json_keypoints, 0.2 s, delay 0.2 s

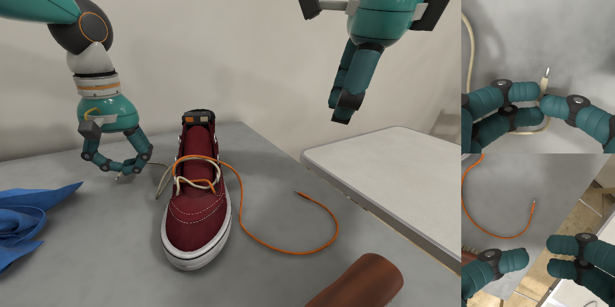R 424 -217 967, 18 -2 -98, 76 -63 15, 14, tips 0 -16 129, 12 15 131, -12 15 130. L 553 112 833, 1 1 -100, 9 100 1, 0, tips 0 10 129, 12 -7 131, -12 -2 129. Base. Head -12 30. Camera 197 -19 1059, 85 -18 -50, -21 -98 0
{"right": {"points": [402.8, -214.8, 1085.6, 411.1, -206.3, 965.0, 437.0, -227.8, 970.0], "thumb": [0.0, -16.2, 129.4], "index": [11.5, 14.9, 130.6], "middle": [-11.5, 14.7, 130.4]}, "left": {"points": [551.6, 110.5, 953.1, 553.6, 121.7, 833.2, 551.9, 101.8, 833.0], "thumb": [0.0, 10.0, 129.4], "index": [11.5, -6.5, 130.8], "middle": [-11.5, -2.2, 129.3]}, "base": [0.0, 0.0, 0.000], "head": [-0.209, 0.526]}

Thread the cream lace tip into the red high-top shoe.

{"right": {"points": [402.7, -214.8, 1085.4, 411.1, -206.5, 964.8, 436.6, -227.7, 969.8], "thumb": [0.0, -16.1, 129.4], "index": [11.5, 14.7, 130.5], "middle": [-11.5, 14.1, 130.2]}, "left": {"points": [483.0, 97.4, 1002.2, 486.2, 112.3, 882.7, 498.1, 96.2, 882.7], "thumb": [0.0, 7.1, 127.7], "index": [11.5, -2.3, 128.5], "middle": [-11.5, -1.7, 128.9]}}
